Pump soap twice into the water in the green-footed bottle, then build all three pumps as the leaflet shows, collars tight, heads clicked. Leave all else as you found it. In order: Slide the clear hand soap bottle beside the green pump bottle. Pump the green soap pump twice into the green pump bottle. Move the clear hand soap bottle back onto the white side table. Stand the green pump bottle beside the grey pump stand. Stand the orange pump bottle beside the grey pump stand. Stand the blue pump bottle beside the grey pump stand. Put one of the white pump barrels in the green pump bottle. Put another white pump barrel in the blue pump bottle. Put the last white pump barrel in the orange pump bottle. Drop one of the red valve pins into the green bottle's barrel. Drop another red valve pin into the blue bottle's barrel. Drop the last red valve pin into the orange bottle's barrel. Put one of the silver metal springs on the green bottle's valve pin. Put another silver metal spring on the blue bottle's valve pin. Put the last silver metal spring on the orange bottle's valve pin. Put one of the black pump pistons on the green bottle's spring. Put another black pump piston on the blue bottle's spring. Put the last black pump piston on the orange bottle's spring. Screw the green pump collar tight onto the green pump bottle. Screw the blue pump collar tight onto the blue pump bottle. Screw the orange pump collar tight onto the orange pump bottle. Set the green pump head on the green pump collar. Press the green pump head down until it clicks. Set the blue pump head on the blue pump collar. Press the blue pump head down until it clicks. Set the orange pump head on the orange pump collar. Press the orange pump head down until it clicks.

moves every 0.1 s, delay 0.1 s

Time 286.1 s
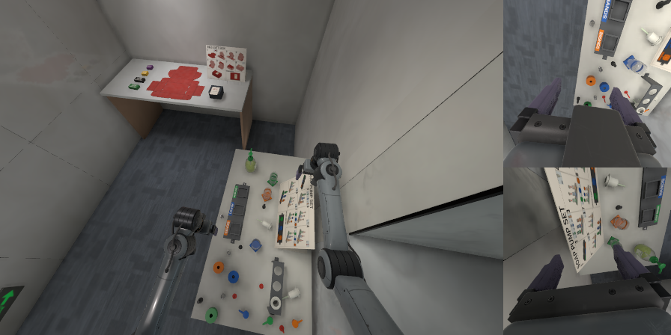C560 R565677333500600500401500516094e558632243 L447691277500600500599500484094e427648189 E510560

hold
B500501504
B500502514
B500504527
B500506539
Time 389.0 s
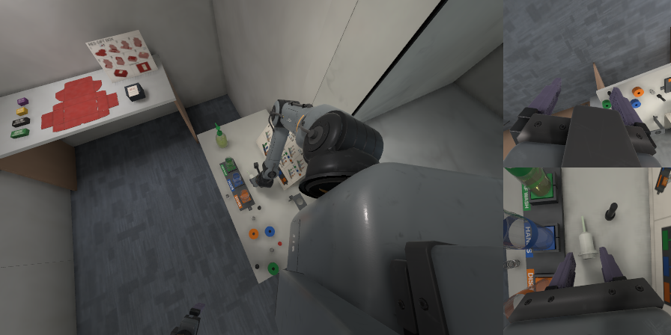C566 R503752343475588540584500554046e528622357 L448693186500600500518500598094e535650165 E420566

R503499497506500504500
R501502499
hold
hold
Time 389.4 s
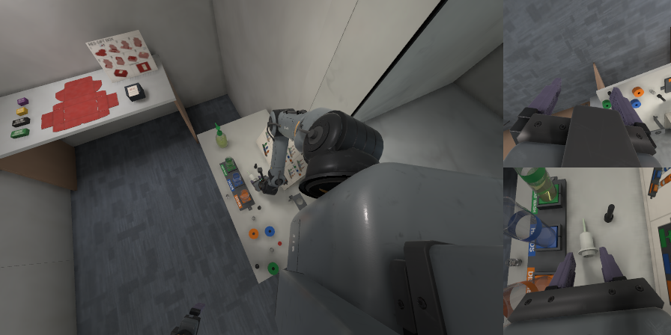C566 R503752342469582549584500554046e527626353 L448693186500600500518500598094e535650165 E420566

hold
R501511499500500500496
R501521498
R501522497
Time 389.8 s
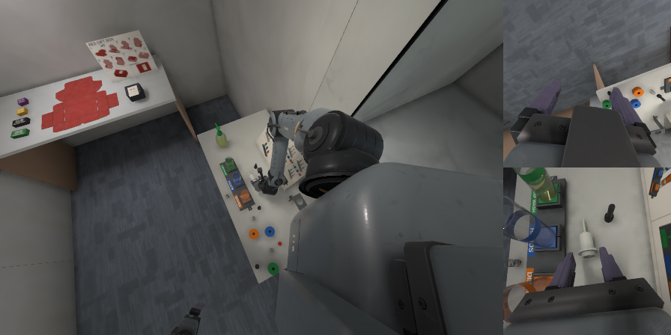C566 R504754342469582549584500554046e527628351 L448693186500600500518500598094e535650165 E420566

R500519499
R499515502
R498512503500499500497
R498507502
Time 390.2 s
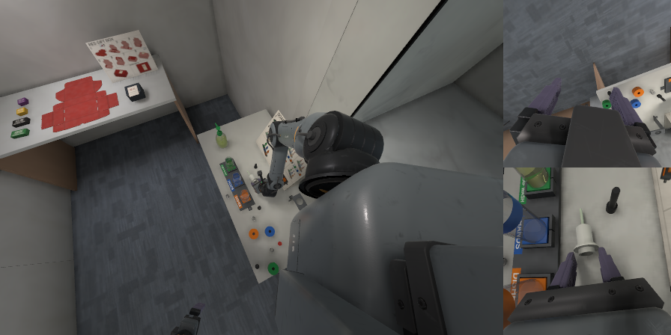C566 R504763341469582549584500554042e527633345 L448693186500600500518500598094e535650165 E420566

hold
R500500500
R500500500500501500496
hold
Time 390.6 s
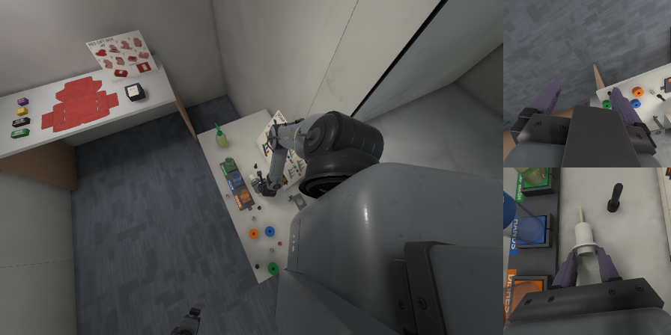C566 R503765342469582548584500554035e527635343 L448693186500600500518500598094e535650165 E420566

R500500500500500500496
hold
R500500500500500500496
hold
